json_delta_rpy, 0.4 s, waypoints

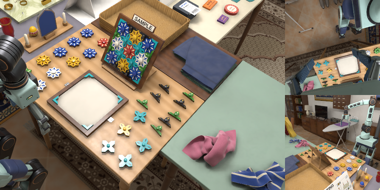R 158 -298 334, 0 0 -100, 0 100 0, 138. Base. Camera -37 -828 1142, 50 33 -80, 65 -75 9

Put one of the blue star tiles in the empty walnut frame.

{"arm": {"position": {"x": 48.2, "y": 28.0, "z": -8.8}, "rotation": {"roll": -0.2, "pitch": -1.6, "yaw": 0.0}, "grip": 0.63}}
